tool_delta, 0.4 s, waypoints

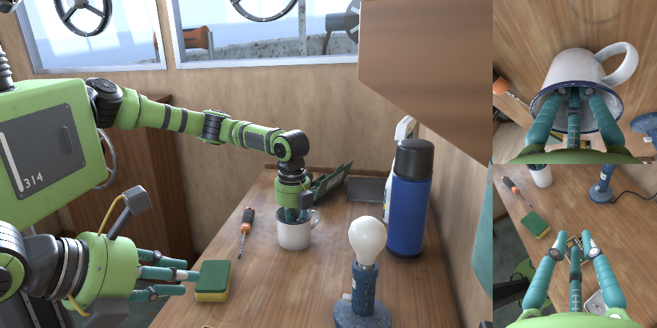R -116 321 382, 63 57 52, 77 -41 -49, 25. L 78 498 729, 0 100 0, 100 0 -6, 12. Camera 522, -3 38 92, 100 8 0

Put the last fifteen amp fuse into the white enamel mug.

R500500500 L500500500500500500510
